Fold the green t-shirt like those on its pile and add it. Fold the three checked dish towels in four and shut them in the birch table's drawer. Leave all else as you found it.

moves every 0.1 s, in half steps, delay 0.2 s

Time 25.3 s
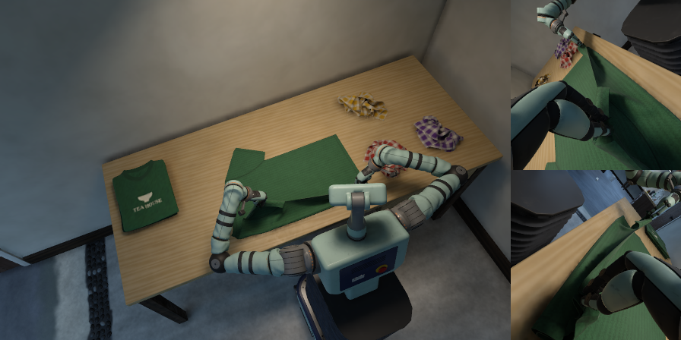C559 R593882445500600500407500464000t512529605i518541605m507542606e682846431 L478864416500600500407500464000t512470606i518457606m502457606e438858351

R504496493 B503500499
L503498494 B502500500
R501498496
L500496497
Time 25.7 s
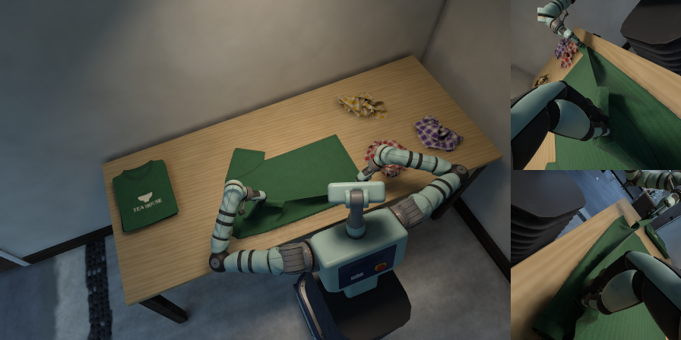C559 R594882445500600500407500464000t512529605i518541605m507542606e683845431 L478865416500600500406500465000t512470606i518457606m502457606e438858351

hold
hold
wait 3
R501506496489502494500 L503514494490496496500
R503516494477506489500 L503530491479492493500
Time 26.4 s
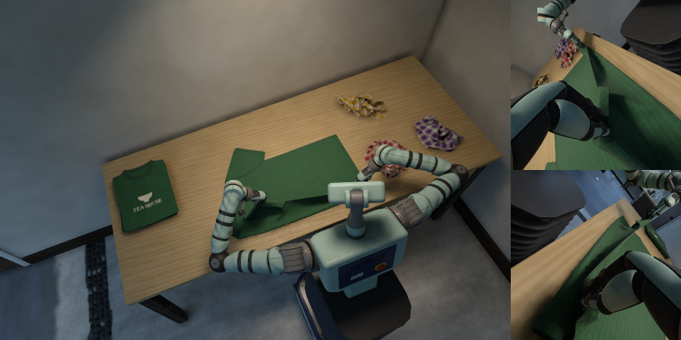C559 R594882445500600500407500464000t512529605i518541605m507542606e683846431 L478865416500600500406500465000t512470606i518457606m502457606e438858351

R501518496474508489500 L501536493476490493500
R501518499474508489500 L500536497476490493500
R500514500473506487500 L499536501476490493500
R499512501473506487500 L497534506476490493500
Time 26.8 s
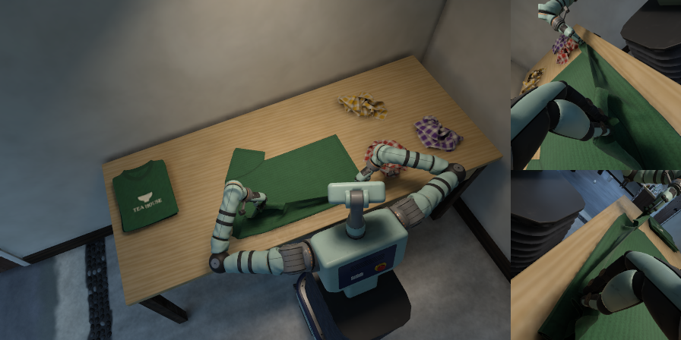C559 R594886444506598484405501468000t512529605i518541605m507542606e680847435 L479871415505599486409499459000t512470606i518457606m502457606e438858351

R499510507476506487500 L494532517476490493500
R496510510477506489500 L490530527477492495500
R496510513477506489500 L488530533477492495500e512512545
R494508514476506487500 L488528535477492495500
